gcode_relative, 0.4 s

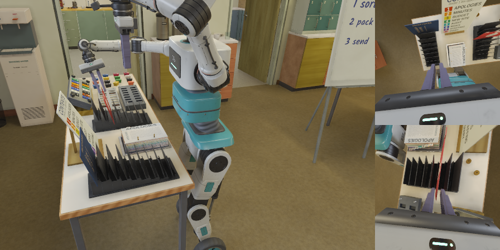R 480 -362 980, -25 32 -91, 97 6 -24, 18. L 361 146 1267, 0 0 -100, 6 -100 0, 14. Base. Camera 425 1107 1540, -26 -83 -49, -96 29 3

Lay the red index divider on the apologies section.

T1 G91 G1 X0.0 Y0.0 Z-0.2 A0.0 B0.0 C0.0 S0.4
